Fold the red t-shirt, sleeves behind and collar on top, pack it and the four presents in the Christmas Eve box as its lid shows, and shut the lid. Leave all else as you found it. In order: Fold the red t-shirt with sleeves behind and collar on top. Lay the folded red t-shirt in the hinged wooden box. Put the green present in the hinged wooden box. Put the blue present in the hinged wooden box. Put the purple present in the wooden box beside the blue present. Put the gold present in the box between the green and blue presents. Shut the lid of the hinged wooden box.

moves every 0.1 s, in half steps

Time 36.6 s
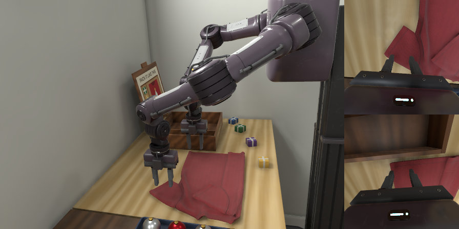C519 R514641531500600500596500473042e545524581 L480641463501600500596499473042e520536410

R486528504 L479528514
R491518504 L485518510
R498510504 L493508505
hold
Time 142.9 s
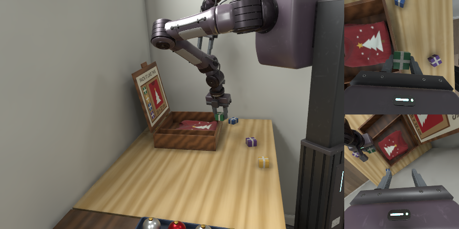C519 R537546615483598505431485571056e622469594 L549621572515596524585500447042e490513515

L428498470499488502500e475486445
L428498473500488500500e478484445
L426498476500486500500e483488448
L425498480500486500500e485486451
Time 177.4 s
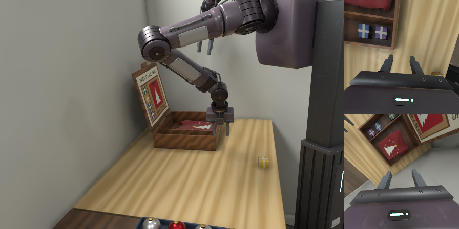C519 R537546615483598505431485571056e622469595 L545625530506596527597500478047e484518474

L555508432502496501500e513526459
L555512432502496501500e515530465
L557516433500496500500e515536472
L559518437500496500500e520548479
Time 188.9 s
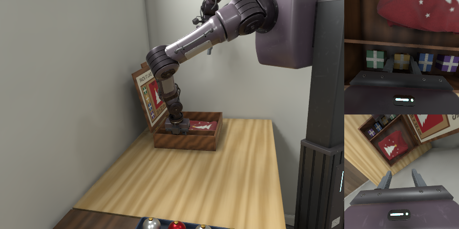C519 R537546615483598505431485571056e622469595 L499646563508596527596499472038e489534484

hold
hold
hold
hold
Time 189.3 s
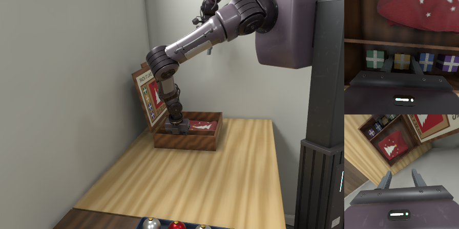C519 R536546615483598505431485571056e622469595 L498646563508596527596499472045e489534484

L504488500
L503476499499500502500
L503464499
L503456499
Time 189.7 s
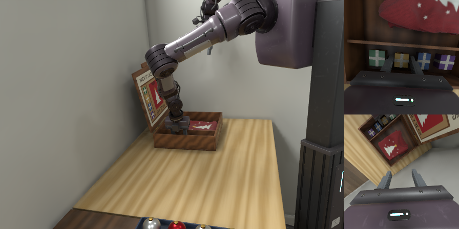C519 R537546615483598505431485571056e622469595 L499642563508596526596500472045e488532482

L503444499
L503434499
L503430499499502502500
L503430499498504504500
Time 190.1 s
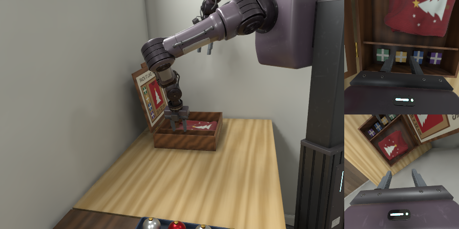C519 R537546615483598505431485571056e622469595 L499628563507596526596500472045e486526478

L503434499497510505500e492474502
L503438499493518508500e492474511
L501440498493520510500
L502440501492522511500
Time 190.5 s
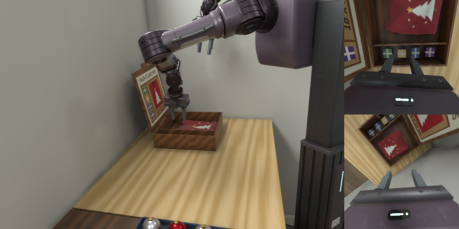C519 R537546615483598505431485571056e622469595 L499614563505597522592505461045e484520478

L501440503492522511500
L503442504493520510500
L503442504493520510500
L503444504492522511500
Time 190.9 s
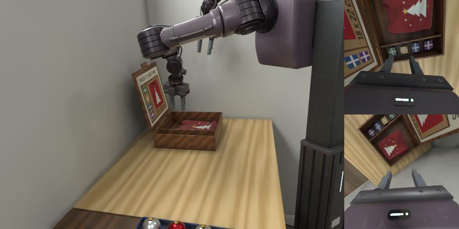C519 R537546615483598505431485571056e622469595 L498601563500599516584509446045e483517482

L503446506492522511500e496480532
L502448508493520510500e495468534
L502456505493516508500e497470530
L504466505495514509500e499476527
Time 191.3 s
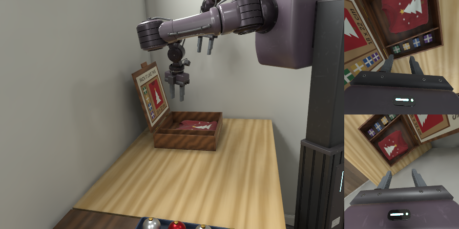C519 R537546615483598505431485571056e622469595 L498590565494599511574512434045e483511488

L503474504496512507500e499476522
L502482501498508504500e500482516
L503490499499504502500
L503496499
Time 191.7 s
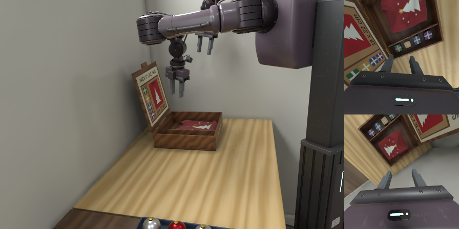C519 R537546615483598505431485571056e622469595 L498586566492599510569513429045e482507490

hold
hold
hold
R507500499
R519502499502500496500
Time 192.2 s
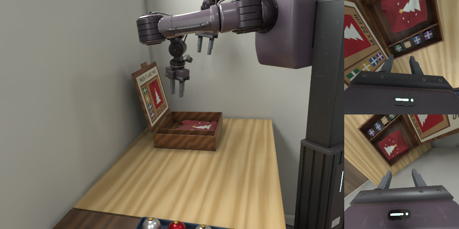C519 R537547615483598505431485571056e622469595 L498586566492599510569513429045e482507490

R532506499505502496500e507492499
R546512500507504492500e516484500
R560516498507504490500e521480500
R574520497507506488500e527478501
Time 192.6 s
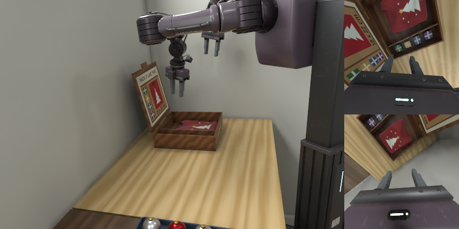C519 R548550615490599510432486572056e627465595 L498586566492599510569513429045e482507490

R590526494508508486500e532476499
R601530491506508485500e538474498
R611532485504510484500e540474497
R616532479504510484500e541476495
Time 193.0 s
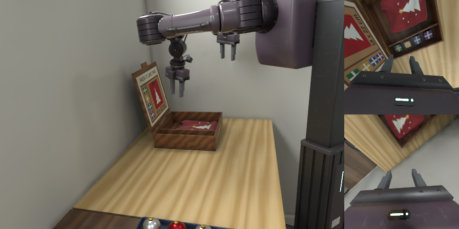C519 R570557613502599515436490576056e637459595 L498586566492599510569513429045e482507490

R617532472503510486500e541478495
R615528469500512487500e540480494
R605526466498510487500e535482494
R595522463497508489500e531486494
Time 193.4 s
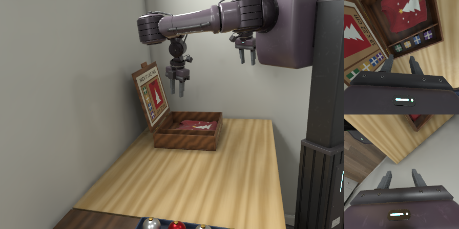C519 R594564606513598515442496581056e647454593 L498586566492599510569513429045e482507490

R580518466498508492500e526490494
R563512473499508493500e519494494
R543508480498504495500e511498497
R522504489e504500500
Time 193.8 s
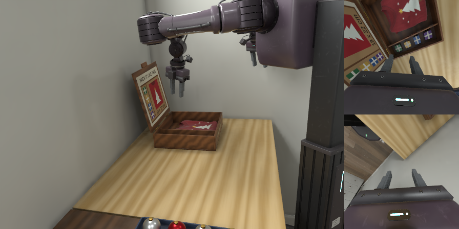C519 R606566601518598513445499583056e653452592 L498586566492599510569513429045e482507490

R507500495
hold
hold
hold
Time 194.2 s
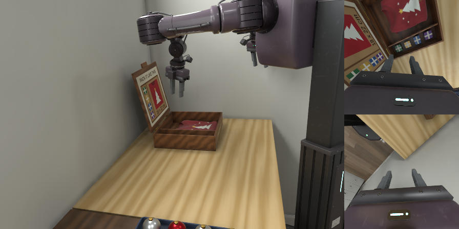C519 R606566600518598513445499583056e653452592 L498586566492599510569513429045e482507490

L504492502499502502540
L503484504498506504540e502488517
L501476510499510506540e502476522
L501470512498514508540e500466525
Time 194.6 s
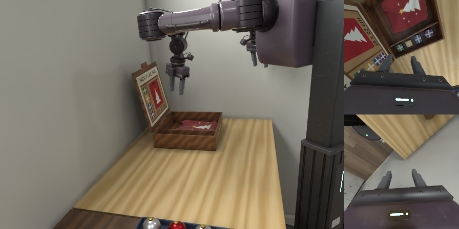C519 R606566600518597513445499583056e652451592 L498583567489599509564514425060e483504492

L497464514496518512540e504464527
L494456519495520513529e507460533
L491456520495522513500e507456529
L490458519498522512500e512454529
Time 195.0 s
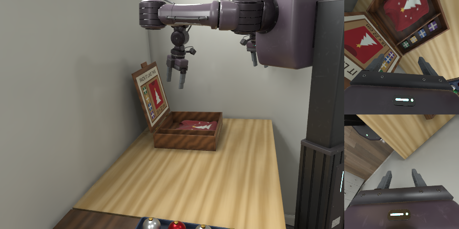C519 R606566600518598513445499583056e653452592 L496574572481598509550517415096e484495498

L488460523498522512500e511460526
R504500497 L488462523495522513500e513462527
L485464524495522513500e513462525
L484464525498520512500e515460522
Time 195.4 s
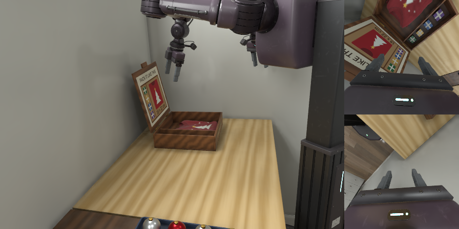C519 R606566600518598513445499583056e653452592 L492566578473596510533519407096e486486503

L484466525498520512500e518456521
L482468524497522514500e520458522
L479470525495522513500e519468524
L481470526495520513500e517476523
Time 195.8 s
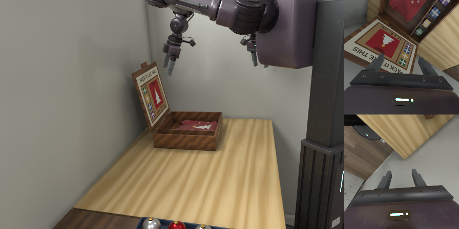C519 R606566600518598513445499583056e653452592 L487559584466593512515518403096e490477507

L479472527495520513500e516482525
L474474527492520514500
L471476528492520514500
L469476529492518514500
